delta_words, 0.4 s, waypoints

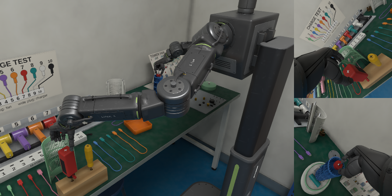R 89 559 1354, -1 100 0, -84 -1 55, 6, tips 8 26 104, 15 52 105, 5 37 59, -9 34 52, -18 34 47. L -271 529 631, -6 100 -7, 67 -1 -75, 61, tips 13 -3 104, 18 -76 105, 4 -76 106, -10 -76 102, -23 -75 92. Base. Camera 1582, 1 48 88, 100 -2 0

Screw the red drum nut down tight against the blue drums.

R left 1 near 1 tipaway 1 open 11t506492501i496507501m500500499r500500500l501500499 L near 1 tipaway 0t501500500i501500500m500499500r500500500l500498499 B500500500
